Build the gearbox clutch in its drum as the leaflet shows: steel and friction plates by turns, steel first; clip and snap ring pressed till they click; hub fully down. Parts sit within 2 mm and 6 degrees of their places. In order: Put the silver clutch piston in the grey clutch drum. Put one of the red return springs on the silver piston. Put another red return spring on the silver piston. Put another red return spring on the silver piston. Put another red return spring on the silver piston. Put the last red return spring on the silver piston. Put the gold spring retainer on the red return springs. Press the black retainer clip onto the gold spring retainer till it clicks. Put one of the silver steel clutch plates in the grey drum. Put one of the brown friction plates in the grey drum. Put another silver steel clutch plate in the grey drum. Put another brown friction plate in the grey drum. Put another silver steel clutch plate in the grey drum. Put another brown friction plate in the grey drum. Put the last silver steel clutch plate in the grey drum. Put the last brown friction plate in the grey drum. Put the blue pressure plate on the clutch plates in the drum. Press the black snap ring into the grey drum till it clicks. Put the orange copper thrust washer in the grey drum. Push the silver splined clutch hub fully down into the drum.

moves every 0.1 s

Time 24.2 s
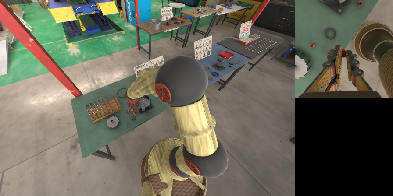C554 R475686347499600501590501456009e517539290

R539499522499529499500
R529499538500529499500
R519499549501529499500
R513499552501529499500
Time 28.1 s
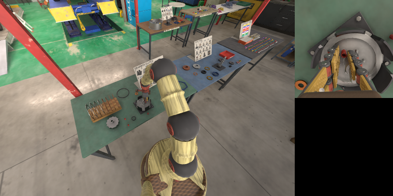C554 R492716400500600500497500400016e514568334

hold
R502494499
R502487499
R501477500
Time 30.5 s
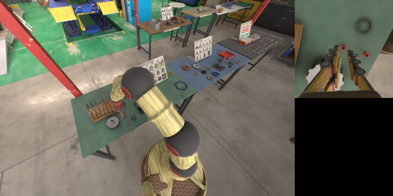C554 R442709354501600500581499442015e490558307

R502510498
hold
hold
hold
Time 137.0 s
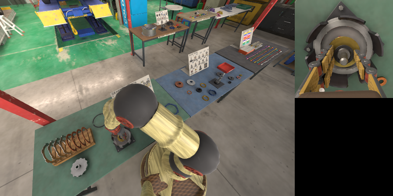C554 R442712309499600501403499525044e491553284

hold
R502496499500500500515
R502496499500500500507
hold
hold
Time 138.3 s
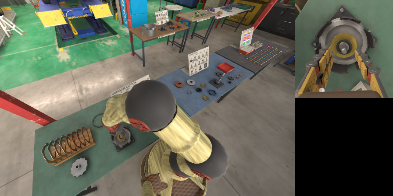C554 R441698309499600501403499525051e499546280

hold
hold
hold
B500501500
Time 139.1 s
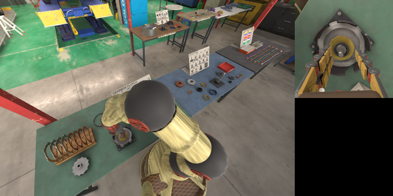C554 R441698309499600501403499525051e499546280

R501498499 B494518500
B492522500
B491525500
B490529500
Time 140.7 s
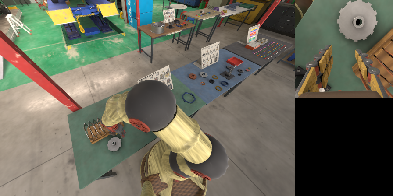C554 R442698309499600501403499525051e501545282

B482551499
B483551499
B483550500
B483549500
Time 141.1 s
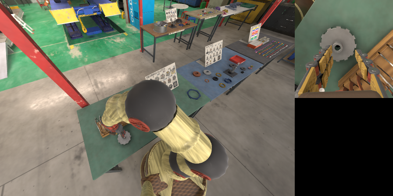C554 R442698309499600501403499525051e502545282

B483548500
B483547500
B484546500
B485544499
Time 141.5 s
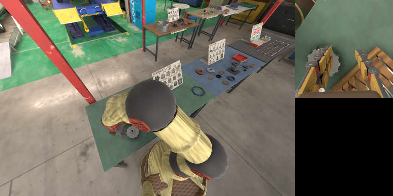C554 R442698309499600501403499525051e501545282

B486541499
B487538500
B488536500
B488534500
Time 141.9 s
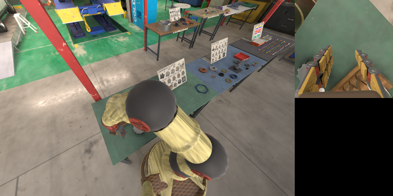C554 R442698309499600501403499525051e501545281

B489530500
B490527500
B492524500
B493520500
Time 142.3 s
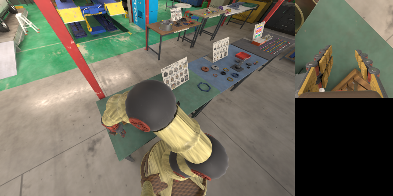C554 R442698309499600501403499525051e501545281

B494516500
B496513500
B497509500
B498505500
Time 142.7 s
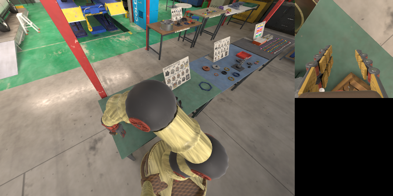C554 R442698309499600501403499525051e500545281

hold
hold
hold
hold
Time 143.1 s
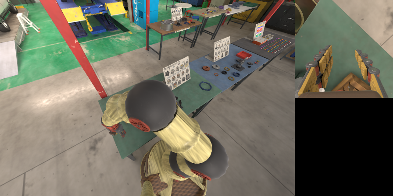C554 R442698309499600501403499525051e499545280

hold
R500491500502506497487
R499484503505513494500
R495482509508519492500
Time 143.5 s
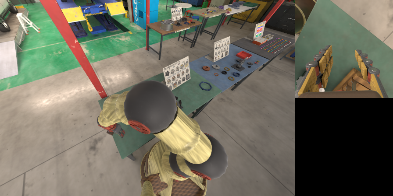C554 R441694310505600505407503537051e499545279

R493485514510522490500
R490489517511524490500
R490495518513525490500
R490498517515525491500
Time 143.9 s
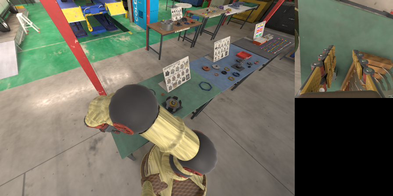C554 R437691317524596516427507568038e490548280

R491498516516524492500
R492498515517523493500
R492499515517522493500
R492499515518522494500
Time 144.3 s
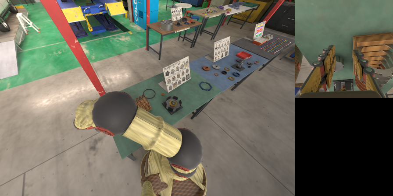C554 R433691324541587526454495589038e478556281

R492499514520521495500
R492499514521520496500
R492499514522519496500
R492499514523519497500
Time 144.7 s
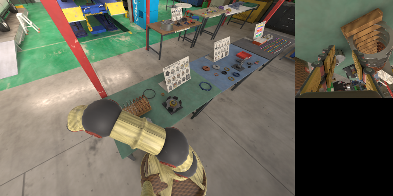C554 R429691331556574537481469593038e466567283

R492499514524518497500
R492498515524516497500
R493499515525515498500
R493499515526514499500
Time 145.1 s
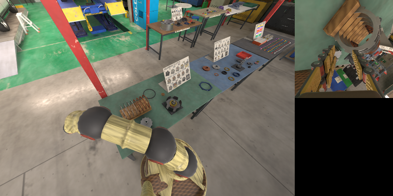C554 R425691337569557544501438578038e456580284

R493499515526513499500
R493498516527512499500
R494498518527510500500
R499499519527509500500
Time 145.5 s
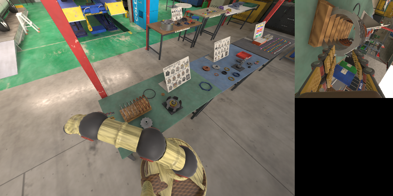C554 R422690344578538550512413548038e447595287

R504498520526507500500
R508498517522505500500
R511498512518503500500
R513498508515502500500
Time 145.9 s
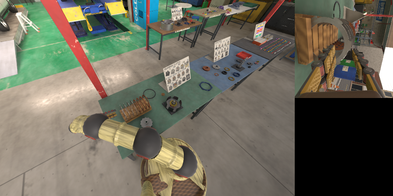C554 R425690351582522553514403518038e444605290

R513498506512502500500
R508498504507501500500
hold
R501498499501500500500
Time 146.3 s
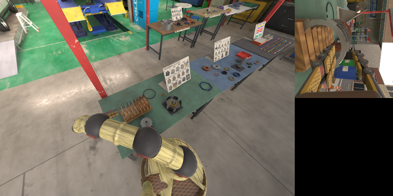C554 R427690352583517553514401510038e444607291

hold
hold
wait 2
R508501505503500496500
R514504510505501492500
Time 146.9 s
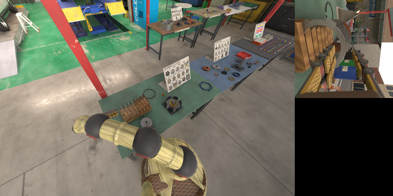C554 R428690353583515554512401507038e444608292

R518506513506501490500
R517502513507501491500
R516500509505500494500
R513499506
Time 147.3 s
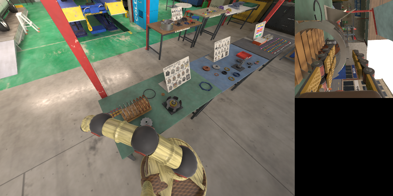C554 R435693358585500553500400499038e444616296

R508497502
hold
hold
hold
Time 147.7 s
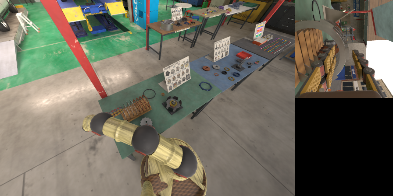C554 R436693359585499553500400499038e444615297

R501499500499501500462
R502499500499501501500
hold
hold
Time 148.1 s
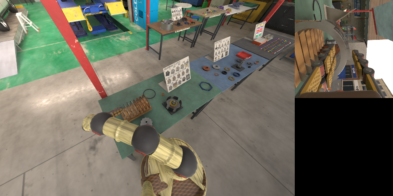C554 R436693359585500552501400500036e444615297

hold
hold
hold
hold
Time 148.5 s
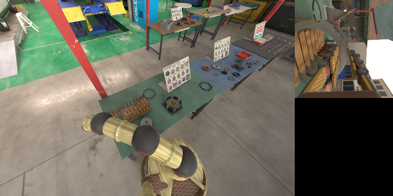C554 R436693359585500552501400500023e444615297

hold
R501490500
R501480500
R502468499
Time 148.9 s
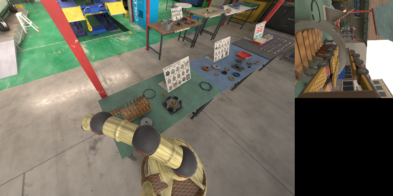C554 R436689359585501553500400500023e445612297

R503461498
R504449499500501505500
R507439501501501509500
R516435503501501513500
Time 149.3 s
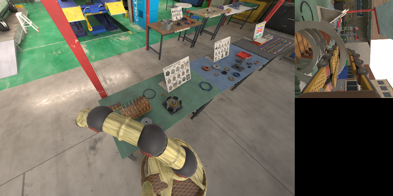C554 R438670360585506553507400500023e452593295

R527439504501501514500
R540448507500502515500
R550460509500503515500
R558474511500504516500
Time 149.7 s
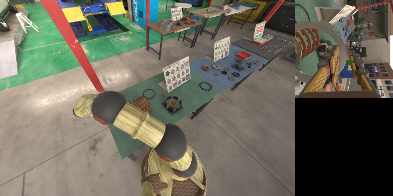C554 R453649363582524551529404499022e471566292

R561485511500504517500
R563493511500504518500
R564498511500505518500
R565499511499506519500
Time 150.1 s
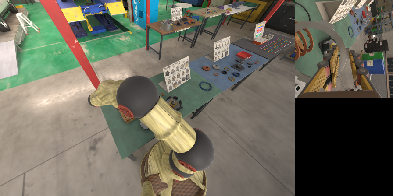C554 R479646368576544547552414497022e495550289

R565499511499506519500
R564499511499506519500
R564499511499507519500
R564499511498508519500
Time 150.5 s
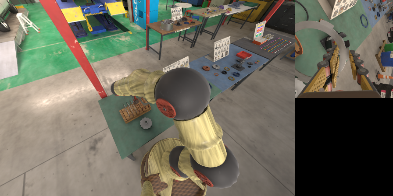C554 R505646373565565540573432492022e517540283

R564499511498509519500
R564498512498509519500
R564498512498509518500
R565498512497509517500
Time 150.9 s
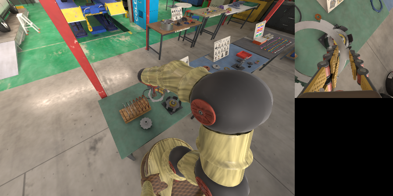C554 R531647378549582529587454484022e532536275

R565500512497510516500
R564504512497510516500
R562511511496510515500
R557525510496510514500
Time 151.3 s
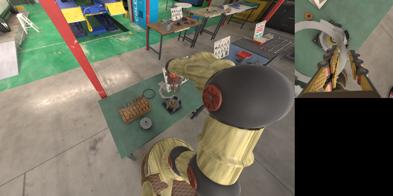C554 R557649383530594518593475474022e538535279

R549538509496510513500
R539550506495509512500
R529556504495508511500
R519561501495508510500
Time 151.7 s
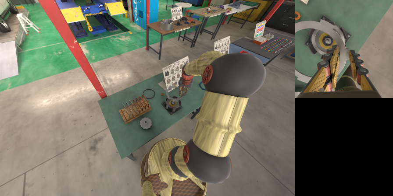C554 R574669386514599508592490463022e546541297

R512562500496508510500
R507561499496507509500
R503557498496506507500
R500546498498503504500
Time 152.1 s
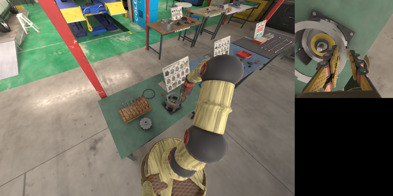C554 R578695386501600500588499453022e555553315

R498533498
R498515498
hold
R499498499
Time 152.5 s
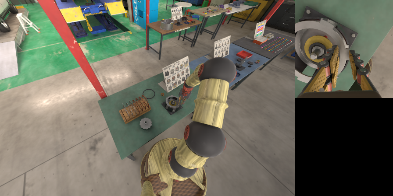C554 R578705386500600500588499453022e557557319

hold
R500499499500500501500
hold
R500500499
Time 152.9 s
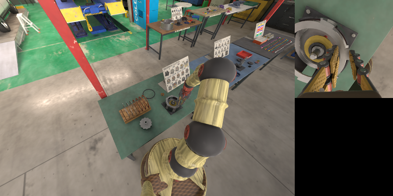C554 R578705386500600499588500453022e557558320

R500504498501501501500
R500511498
R500516498
R500519499501500500500
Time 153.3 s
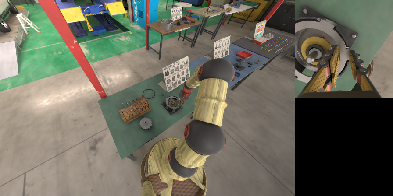C554 R579710386499600500588501452022e559560322

R499520499
R499516499
R499511498
R499506499
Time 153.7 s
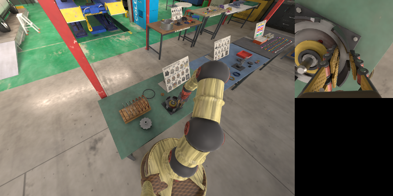C554 R579718386499600500588501452022e560565326

hold
hold
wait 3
R498498498
hold
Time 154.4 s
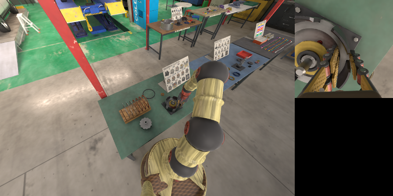C554 R578719386499600500588501452022e560565326

hold
R498499498500500500515
R498499498500500500505
hold
hold
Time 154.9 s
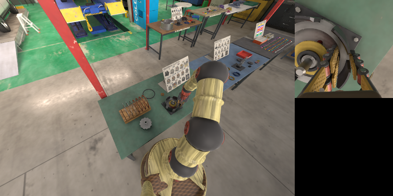C554 R578719386499600500588501452025e559565326

hold
hold
R500494498
R500486498
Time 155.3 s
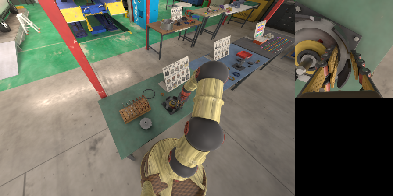C554 R578718386499600500588501452028e560565326

R499475499
R499464499
R495459500498504503500
R485461503494512509500
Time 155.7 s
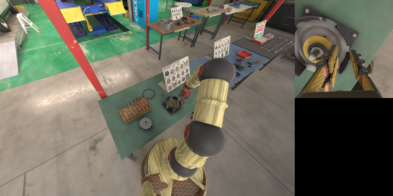C554 R578705386498600500587502450028e558558320

R475470506490519514500
R469483508488522515500
R466492508486522515500
R465497507485521515500
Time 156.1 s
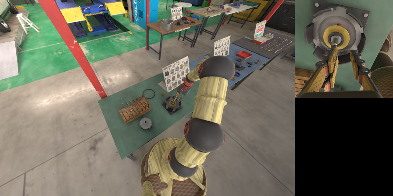C554 R566697389476596488568507427028e559559324

R467498506484521514500
R468499505483520514500
R469498505482520513500
R470499505481519512500
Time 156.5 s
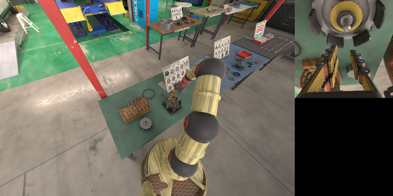C554 R553696392454585475543497410028e561568334

R470499506480518511500
R470499506479517511500
R470499506477516511500
R469499506476515510500
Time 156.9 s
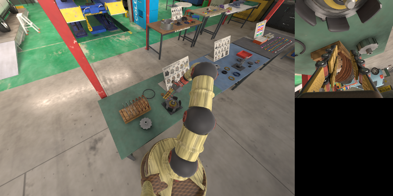C554 R541696395435567465523474406028e563579344

R469499505476514509500
R468498505475513509500
R467499504474512509500
R466499504473510508500
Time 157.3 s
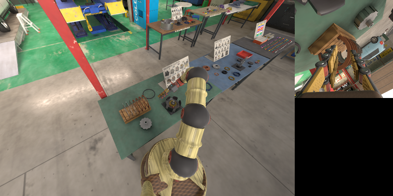C554 R528696398421544458511443418028e563593353

R465499501474508507500
R466499496477507507500
R470498492480505506500
R476498489484504505500
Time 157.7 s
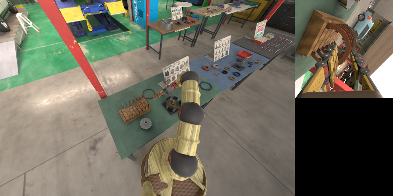C554 R514695397414522454511420441028e559603358

R483499490489502503500
R491499493
hold
R500498499500501500500
